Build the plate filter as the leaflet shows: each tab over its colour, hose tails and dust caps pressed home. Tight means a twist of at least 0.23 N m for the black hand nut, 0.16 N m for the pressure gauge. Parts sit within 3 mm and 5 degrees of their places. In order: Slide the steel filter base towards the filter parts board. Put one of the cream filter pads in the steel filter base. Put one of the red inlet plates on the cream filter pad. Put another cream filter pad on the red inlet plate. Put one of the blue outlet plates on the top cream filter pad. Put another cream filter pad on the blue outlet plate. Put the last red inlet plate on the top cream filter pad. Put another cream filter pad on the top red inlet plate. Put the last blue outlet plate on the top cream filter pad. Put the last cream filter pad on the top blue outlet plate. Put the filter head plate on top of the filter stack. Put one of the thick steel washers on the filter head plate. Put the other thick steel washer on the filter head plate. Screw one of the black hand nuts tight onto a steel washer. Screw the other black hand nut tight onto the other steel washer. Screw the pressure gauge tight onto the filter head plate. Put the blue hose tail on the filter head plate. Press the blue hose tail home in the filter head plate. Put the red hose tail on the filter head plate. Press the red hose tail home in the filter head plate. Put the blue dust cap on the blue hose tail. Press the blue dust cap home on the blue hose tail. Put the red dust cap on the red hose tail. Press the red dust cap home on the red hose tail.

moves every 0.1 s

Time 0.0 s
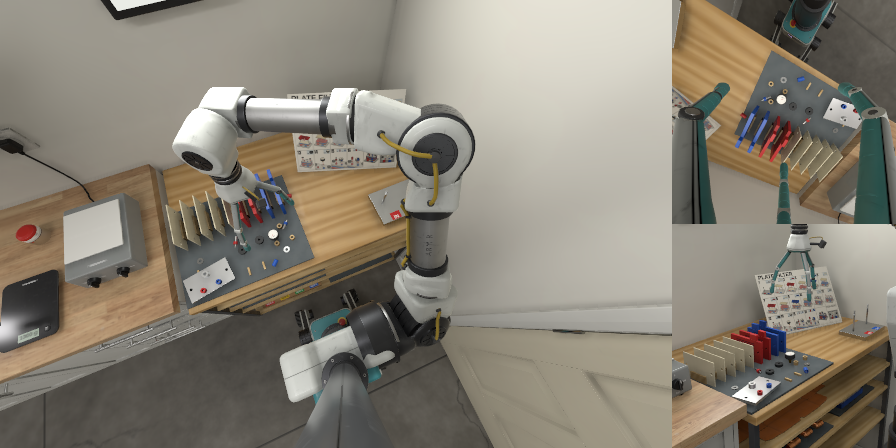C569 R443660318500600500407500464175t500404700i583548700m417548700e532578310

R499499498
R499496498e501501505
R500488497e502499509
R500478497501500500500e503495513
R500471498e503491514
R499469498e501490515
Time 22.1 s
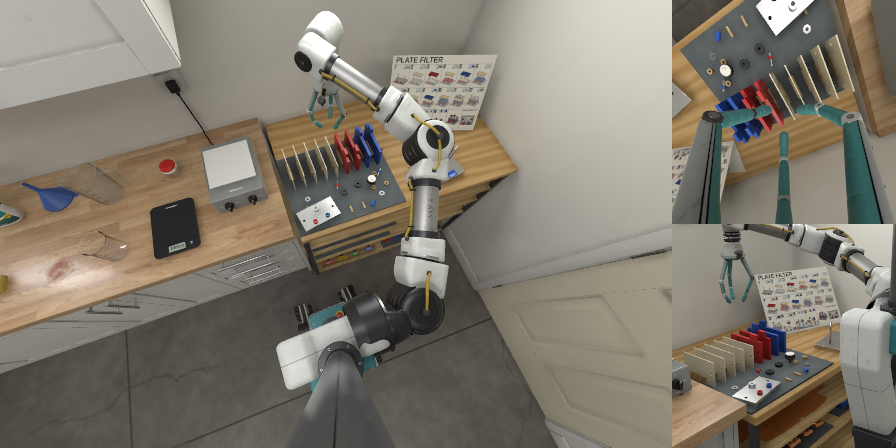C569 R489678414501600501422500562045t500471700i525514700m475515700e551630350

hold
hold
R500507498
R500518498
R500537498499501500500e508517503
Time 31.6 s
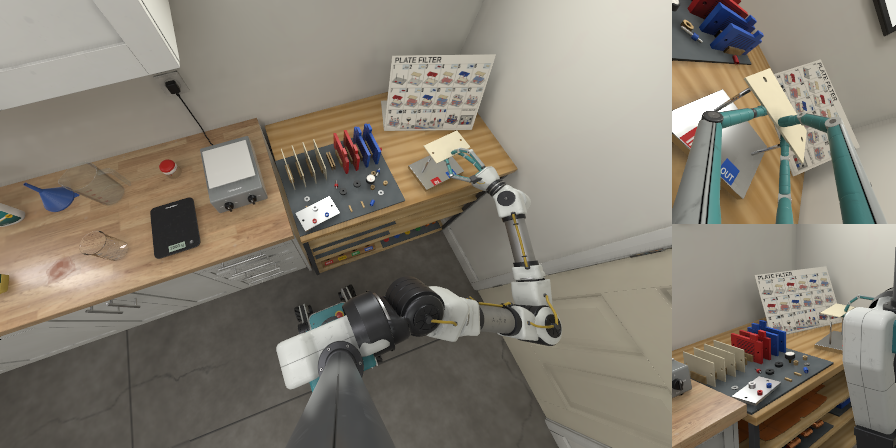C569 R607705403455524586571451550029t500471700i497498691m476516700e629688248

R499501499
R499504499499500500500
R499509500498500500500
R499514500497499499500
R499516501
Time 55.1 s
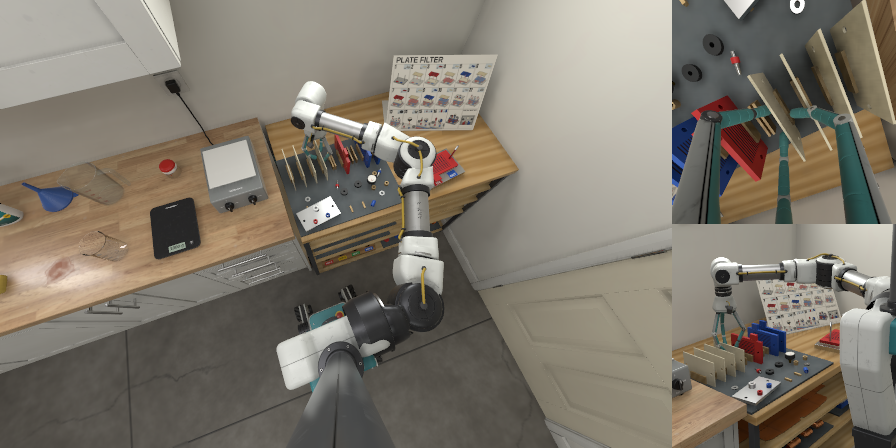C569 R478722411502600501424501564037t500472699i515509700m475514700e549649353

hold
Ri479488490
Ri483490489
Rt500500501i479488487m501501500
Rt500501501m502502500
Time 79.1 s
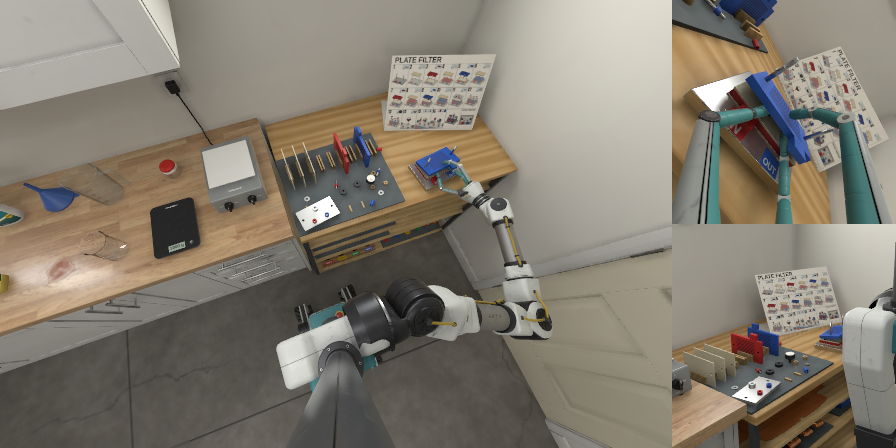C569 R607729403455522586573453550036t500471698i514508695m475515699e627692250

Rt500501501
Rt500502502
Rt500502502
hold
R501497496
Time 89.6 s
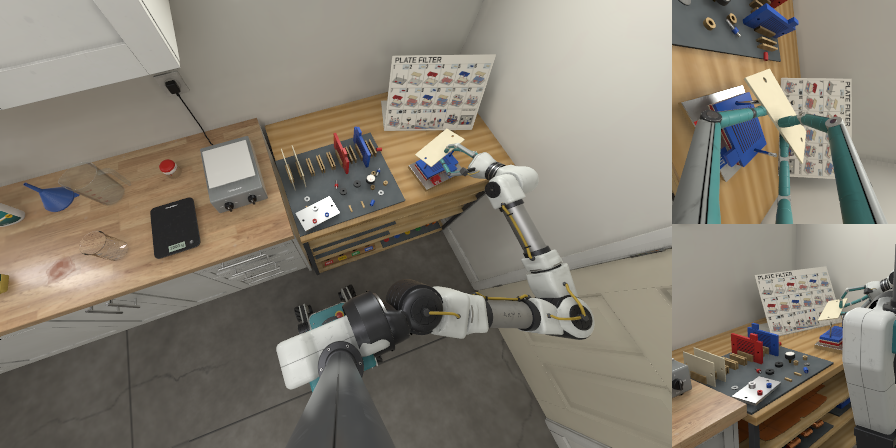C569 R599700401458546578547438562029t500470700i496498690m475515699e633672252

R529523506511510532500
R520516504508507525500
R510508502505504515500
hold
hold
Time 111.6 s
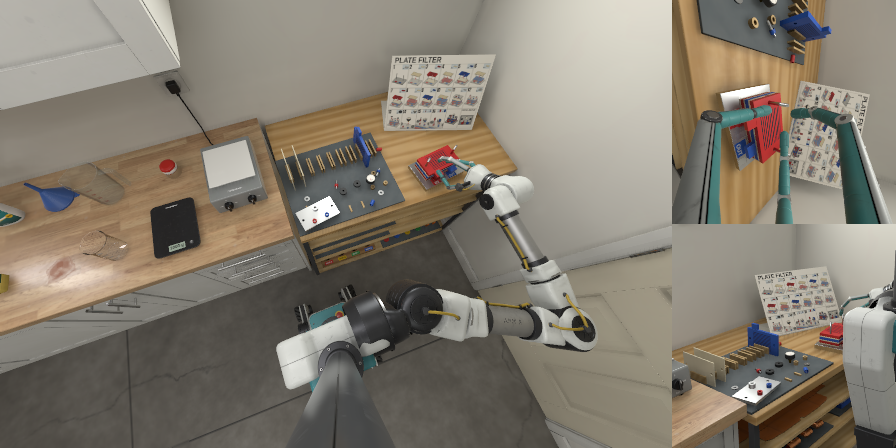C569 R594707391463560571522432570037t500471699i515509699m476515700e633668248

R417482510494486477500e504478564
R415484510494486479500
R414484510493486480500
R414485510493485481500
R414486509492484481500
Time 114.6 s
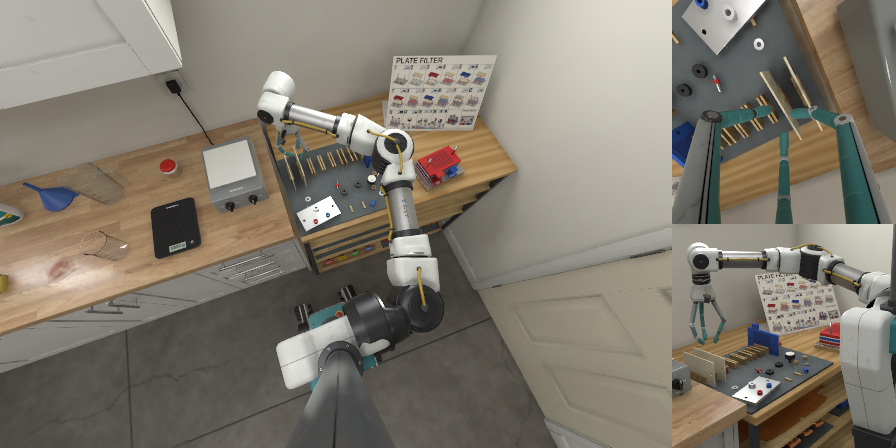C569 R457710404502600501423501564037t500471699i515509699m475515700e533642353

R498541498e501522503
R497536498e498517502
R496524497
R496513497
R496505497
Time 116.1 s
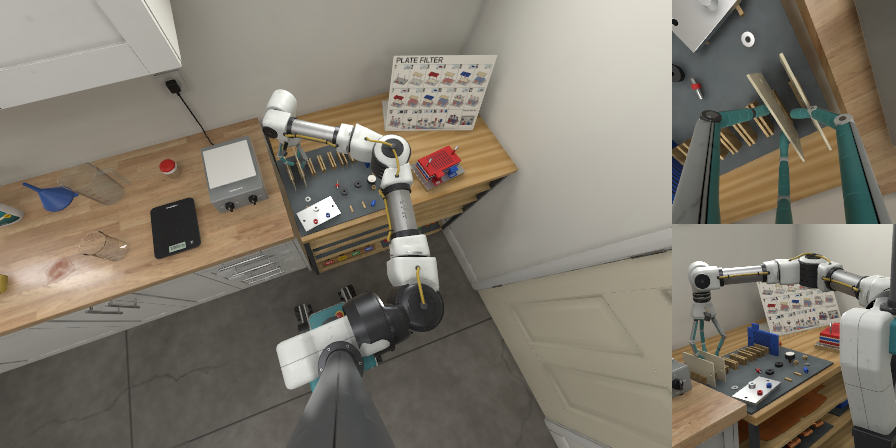C569 R455723404501600501423500564038t500470699i515509699m475515699e533647353

Rm502500500
Rm502500501
Rm501499502
Ri488492499
Ri477486490
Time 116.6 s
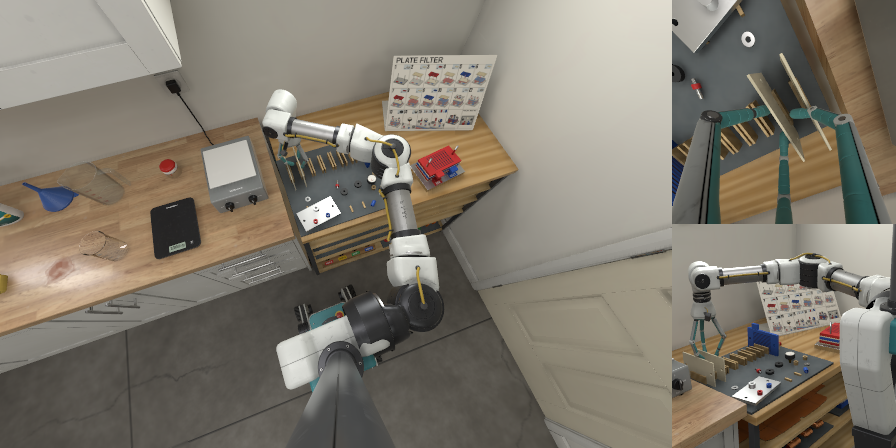C569 R455723404501600501423500564035t500471699i512507699m475514701e533647353

Ri478487490m501499499
Ri486492491m500500498
Ri483491489m501501497
Ri480489487m502503497
Rt500503500m504505498
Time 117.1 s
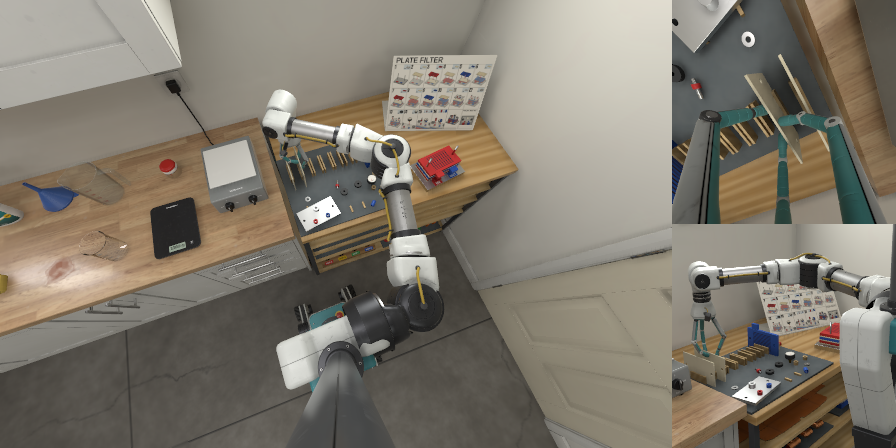C569 R455723403501600501423500564030t500469700i497497692m473513698e533647353

Rt500505500m505506500
Rt500507499m507508502
Rt500508499m509508504
R499499499
hold
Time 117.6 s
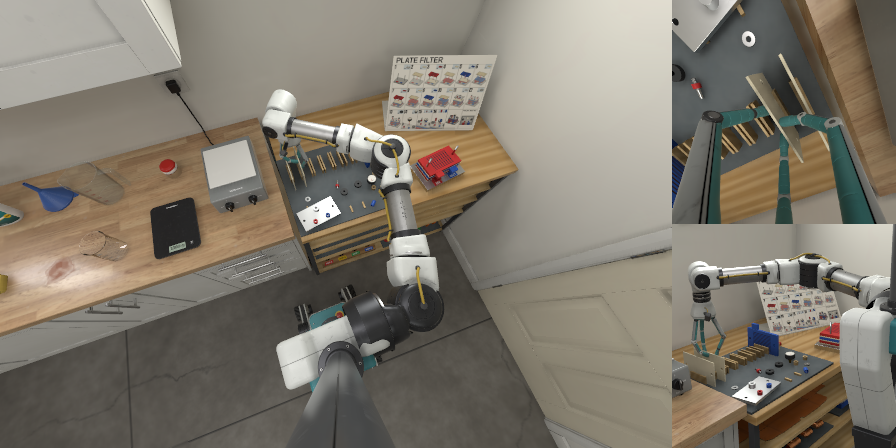C569 R455723404501600501423501564028t500472700i497499693m474516702e532647353

R499499498
hold
hold
R499494498
R499487498
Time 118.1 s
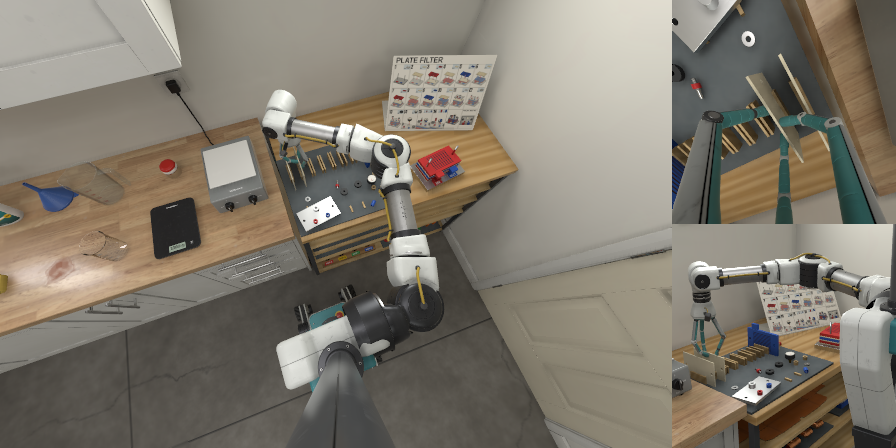C569 R455723404501600501423500564028t500472700i497499693m474516702e532647353

R499471498501500501500
R500454498503500502500
R500437497506500503500e513472497
R502427496508501505500e519467496
R510427496510503506500e529465495
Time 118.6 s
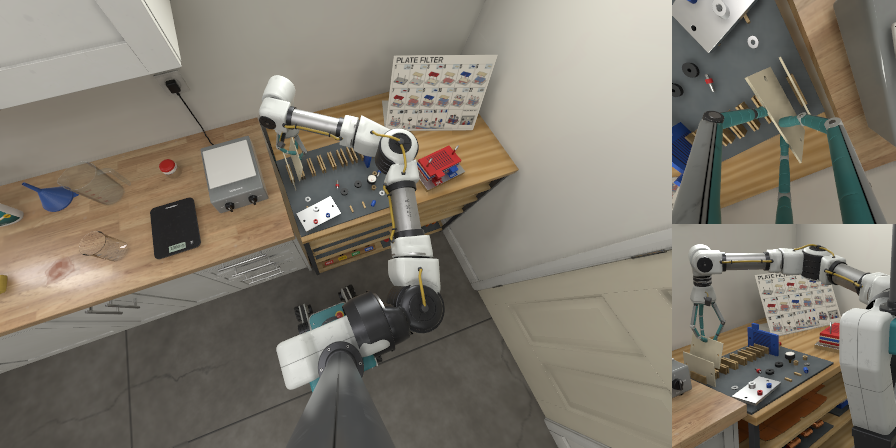C569 R455706403499600506423495564028t500473700i496499692m474516703e536639352

R521433495511506507500
R538449494511510507500
R554465494510515508500
R568479494509519510500
R578489493508522511500
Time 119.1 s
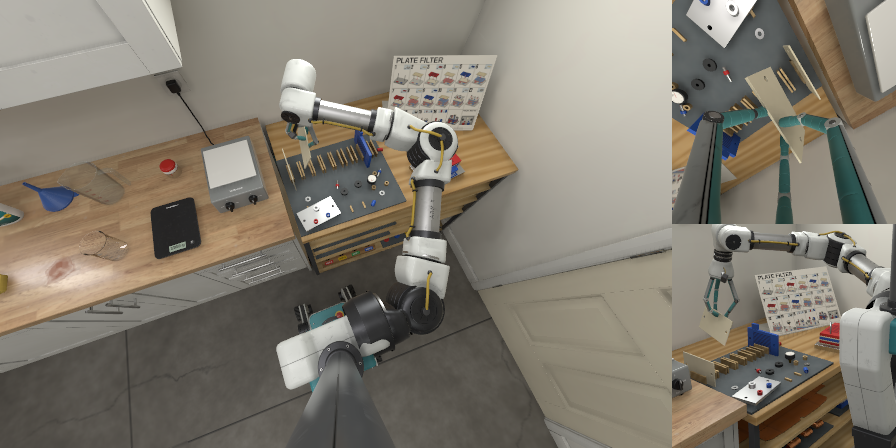C569 R469687403491597521434478572028t500473700i496499692m474516703e559632350

R583494492508523512500e594512471
R585496492507523512500
R585497491507523513500
R584497491506523514500
R585498492506522515500
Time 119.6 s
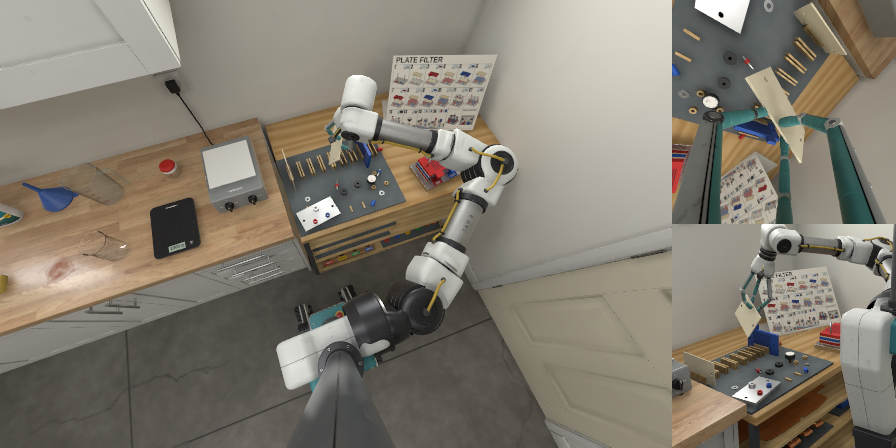C569 R501685402483592535464461585028t500473700i496499692m474516703e593638336

R585499492506521515500
R585501493507520515500
R585503494508519516500
R584507494509517516500
R585510495510515516500
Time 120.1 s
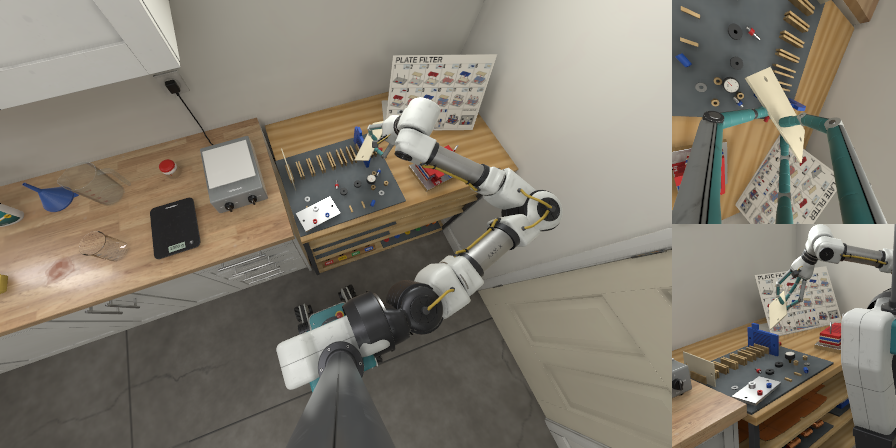C569 R533686401475583549497448586028t500473700i496499692m474516703e620650310

R584513495511512516500
R585515496512511516500
R584518496512509517500
R585518497513509517500
R584519497513509518500
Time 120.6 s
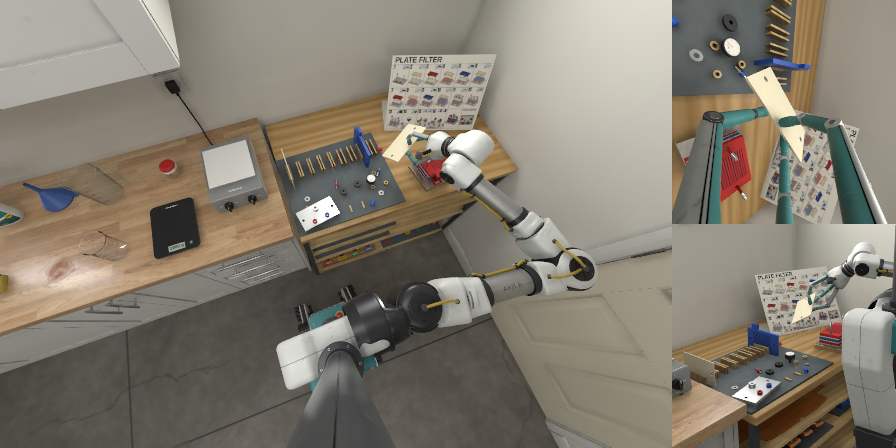C569 R565691402466568565522439576028t500473700i496499692m474516703e634657276

R583520498513509519500
R580522497513510522500
R576525497513511526500
R570528497513511530500e491561463
R563529498512511533500e485581474
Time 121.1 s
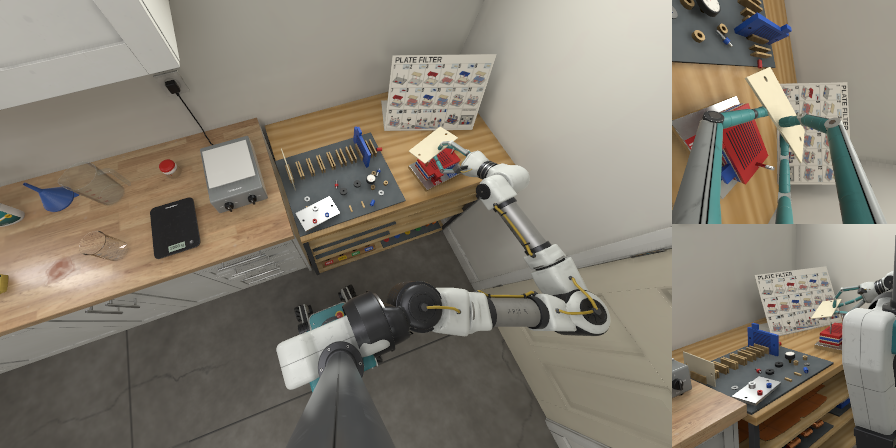C569 R595699403458545579550438561028t500473700i496499692m474516703e635663253

R547526499510509530500
R532523500508506525500
R514513500505503515500
hold
hold
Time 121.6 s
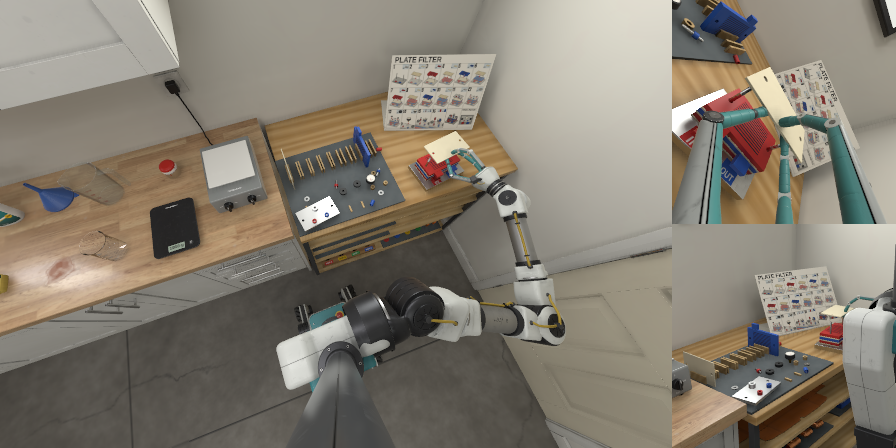C569 R607705403455523586571451550029t500473700i496500692m474516703e629686248

hold
hold
hold
hold
hold
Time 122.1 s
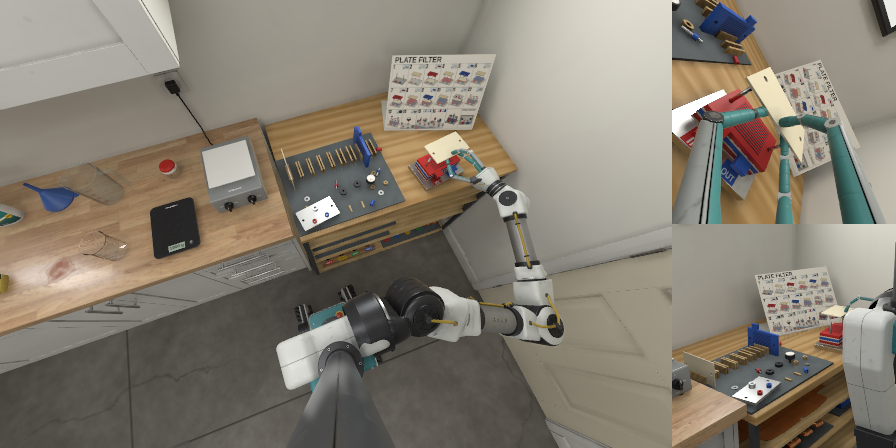C569 R608705403455523586571451550029t500473700i496500692m474516703e629686248

hold
hold
hold
R499498500
hold
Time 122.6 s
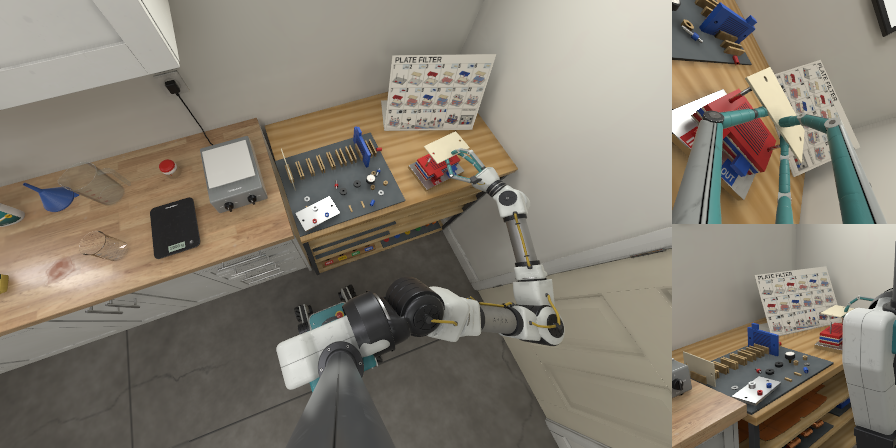C569 R608705403455523586571451550029t500473700i496500692m474516703e629686248

hold
R499500499
R498503499500501499500
R498509499500502497500
R497513499499502496500
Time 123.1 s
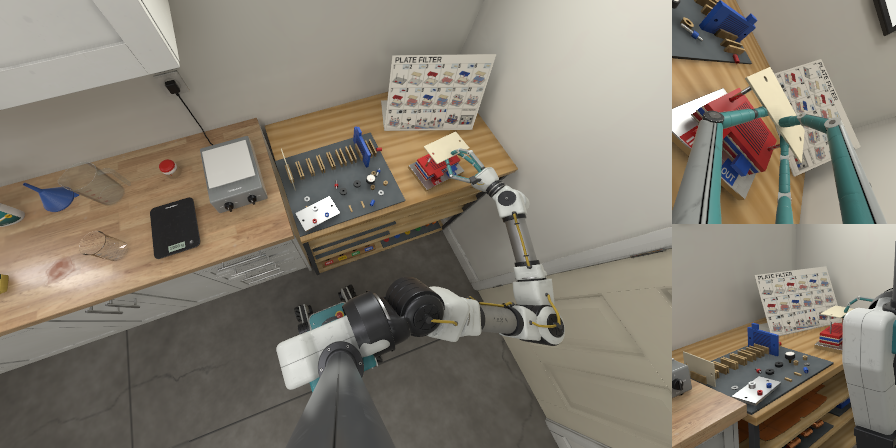C569 R608707403456523587571451550029t500473700i496500692m474516703e629686248

R497514500500502496500
R497513500500502497500
R498511499
R498510499
R499507499
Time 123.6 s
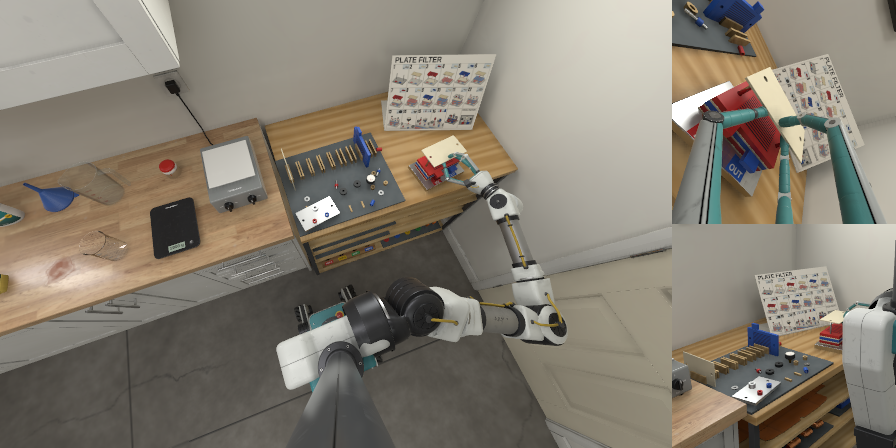C569 R607712403458525588571448548028t500473700i496500692m474516703e630685248

R499504499
R499503499t500496499m500499496
Rt500494499m496501496
Rt500493499m497504496
Rt500497500m504506496
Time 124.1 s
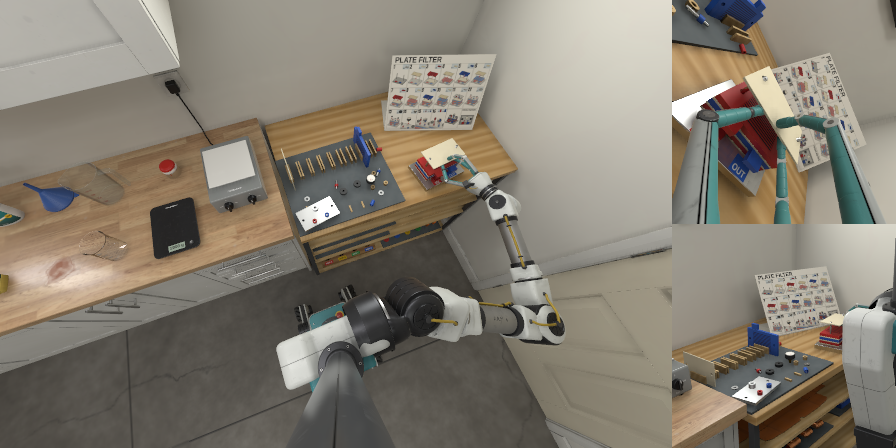C569 R607714404458525588571448548038t500467699i493496690m468513699e629686248

Rt500503501m512507497
Rt500508501m519508498
R500498498499500500500
R499501499498500499500
R498505500495500497500t500506498m506496502
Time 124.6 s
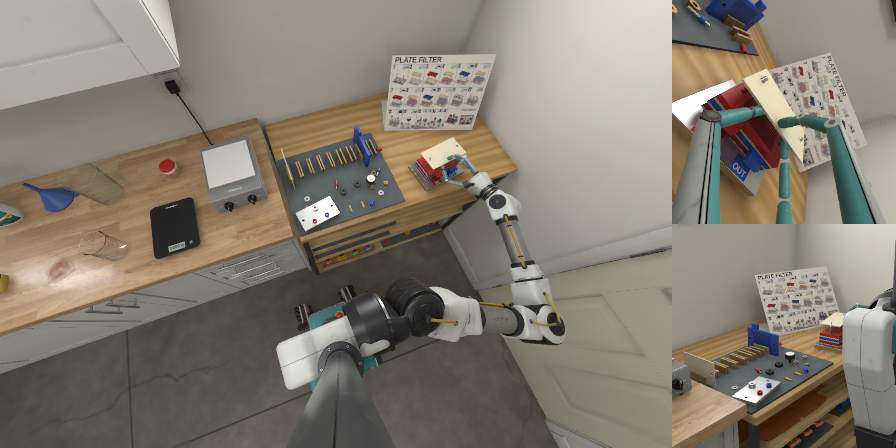C569 R607714404458525587570448549034t500468701i495499691m473517698e629686248

R498511501492500495500t500509497m507493503
R498514501490500494500t500511496m510492503
R498514501490500495500t500512496m517495500
R498511500492500496500t500512497m521500496
Rt500510498m518509495
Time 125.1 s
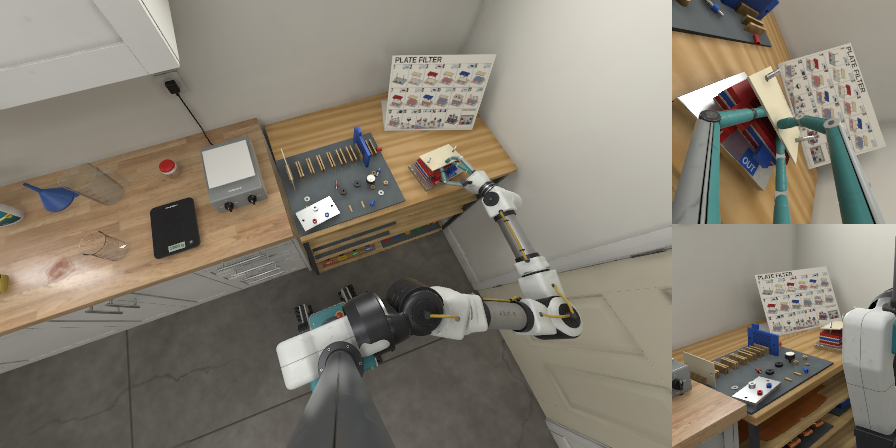C569 R607720404460538584567450555030t500472698i493498690m473509703e633676252

hold
hold
Rt500497502m501503497
R499499499t500495503m500505496
Rt500494503m499508496
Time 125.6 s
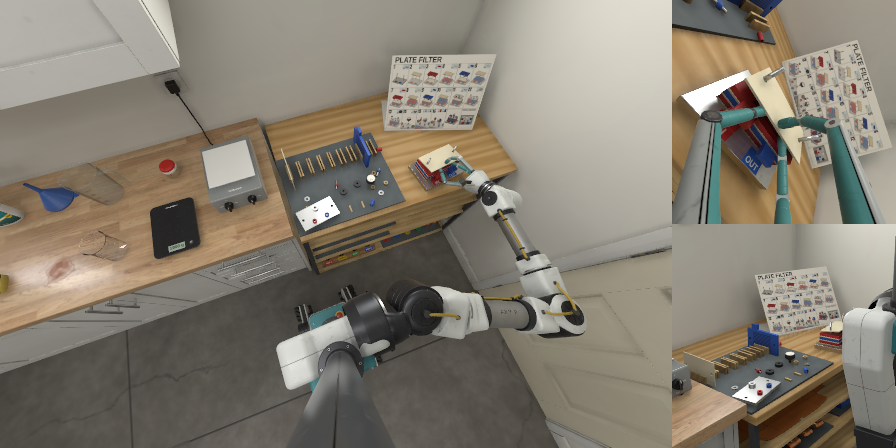C569 R607721404460540583567450556032t500469700i494498690m472512699e633674253

Rt500498501i514509508m504510496
Rt500503499i523514510m508511498
Rt500507496i523514509m512509500
Rt500505497i520512504m505498503
Rt500501499i504503500m498492503
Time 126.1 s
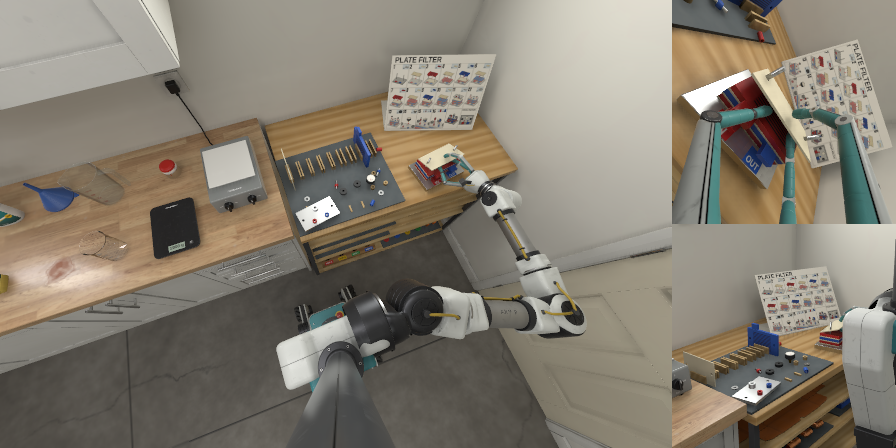C569 R607721404460540583567451556040t500473698i518513700m481523698e633674253

Rt500498501i497498498m495492502
Ri493495497
Rm498498500
Ri498499500
hold
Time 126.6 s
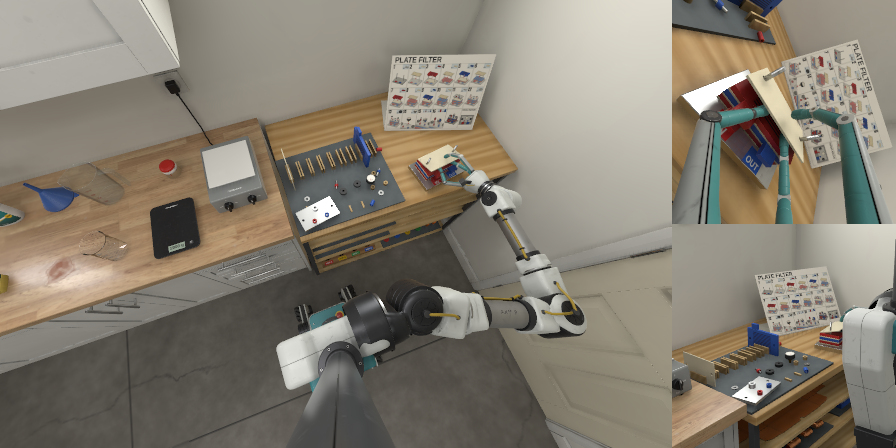C569 R607721404460540583567451556038t500471699i514511698m475514700e633674253

Ri499500500
hold
hold
R501498495
R504497489
